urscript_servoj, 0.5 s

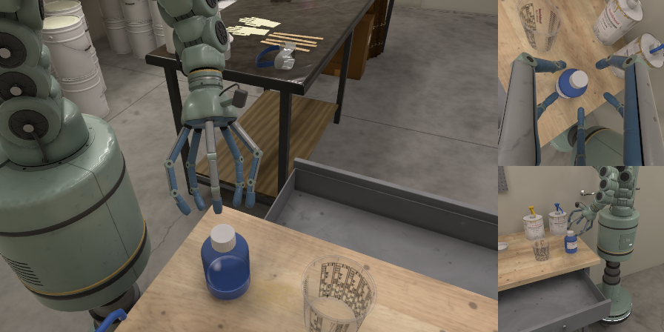R joints 42 4 28 33 85 -31 81, 52 -368 183, -56 -37 -74, -33 92 -21, 95, tips 0 -54 192, 51 -17 192, 32 44 192, -31 43 191, -51 -17 191. Torso joints 230. Camera -300 -617 624, 68 36 -64, 44 -90 -3
servoj([0.7346, 0.0748, 0.4855, 0.5827, 1.4917, -0.5484, 1.4111])
rq_move(122)
set_thumb([0.000, -0.054, 0.192])
set_index([0.051, -0.017, 0.192])
set_middle([0.032, 0.044, 0.192])
set_ring([-0.031, 0.043, 0.191])
set_little([-0.051, -0.017, 0.191])
set_torso([0.230])

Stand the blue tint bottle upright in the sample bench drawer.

servoj([0.9384, 0.0779, 0.4629, 0.5878, 1.4773, -0.4759, 1.2761])
rq_move(169)
set_thumb([0.000, -0.039, 0.191])
set_index([0.037, -0.012, 0.191])
set_middle([0.022, 0.031, 0.191])
set_ring([-0.023, 0.031, 0.190])
set_little([-0.036, -0.012, 0.190])
